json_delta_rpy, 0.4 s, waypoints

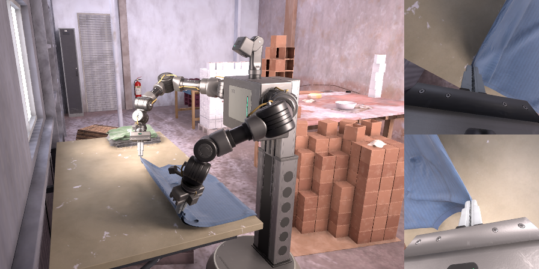R 574 -291 895, 15 45 -88, 95 -31 0, 2. L 579 366 895, 14 -45 -88, -95 -30 0, 3. Base. Camera 912 1340 1467, -38 -88 -27, -92 40 0

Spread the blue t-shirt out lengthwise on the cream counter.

{"right": {"position": {"x": 0.1, "y": -0.8, "z": 0.2}, "rotation": {"roll": -0.1, "pitch": 0.0, "yaw": -0.1}, "grip": 0.00}, "left": {"position": {"x": 0.3, "y": -0.1, "z": 0.3}, "rotation": {"roll": 0.1, "pitch": 0.0, "yaw": 0.0}, "grip": 0.00}, "base": {"forward": 26.2, "left": 0.0, "turn_left": 0.0}}
